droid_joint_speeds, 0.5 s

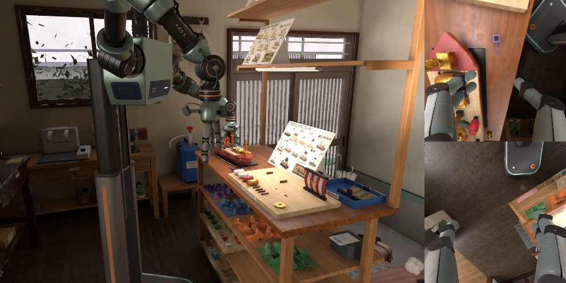R joints -28 137 122 116 -42 -58, 411 -361 363, 0 0 -100, 0 100 0, 126, tips 0 -75 146, 12 74 147, -12 74 147. L joints -22 69 88 73 -69 31, 332 565 144, -4 -5 -100, -82 -57 6, 66, tips 0 42 146, 12 -41 147, -12 -41 147. Torso joints 881. Base. Camera 581 -1175 593, -19 95 -24, 98 20 -1

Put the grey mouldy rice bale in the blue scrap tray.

[0.00, 0.00, 0.00, 0.00, 0.00, 0.00, 0.00, 0.000, 0.000, 0.000, 0.000, 0.000, 0.000, 0.000, 0.000, 0.000, 0.85, -0.38, -0.88, -0.44, -0.31, -0.65, 0.47, 0.000, 0.000, 0.000, 0.000, 0.000, 0.000, 0.000, 0.000, 0.000, 0.000, 0.000, 0.000, 0.000]
